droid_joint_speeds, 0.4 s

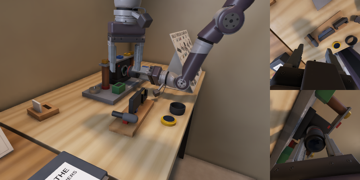R joints -11 101 45 16 16 -73 40, 609 -146 84, 100 -8 0, 6 70 71, 53. L joints -6 53 25 66 0 36 -41, 541 138 193, 1 0 -100, -74 -67 -1, 66. Torso joints 868. Base. Camera 338 583 331, 32 -86 -40, -93 -37 5

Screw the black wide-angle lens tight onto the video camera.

[0.03, 0.18, -0.33, 0.04, 0.00, 0.07, -0.03, 0.54, 0.00, -0.02, 0.00, 0.02, 0.00, 0.01, 0.00, 0.30, -0.009, -0.001, 0.000, 0.000]
